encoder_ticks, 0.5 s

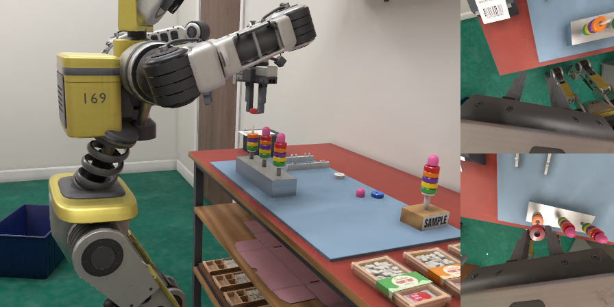R joints 110 -5 -97 76 112 -88 57, 402 100 202, 0 -1 -100, 36 -93 1, 31. L joints 118 80 -98 132 103 -91 24, 331 276 205, 16 -9 -98, -49 -87 0, 44. Torso joints 365. Base. Camera -208 -993 386, 43 87 -25, 90 -43 4
3301,1993,948,2907,3318,1051,2702,31,3390,2953,931,3550,3216,1009,2325,44,365,0,0,2048

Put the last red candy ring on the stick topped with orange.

3286,2000,915,2948,3301,1100,2723,24,3389,2953,931,3550,3215,1009,2324,44,365,0,0,2048
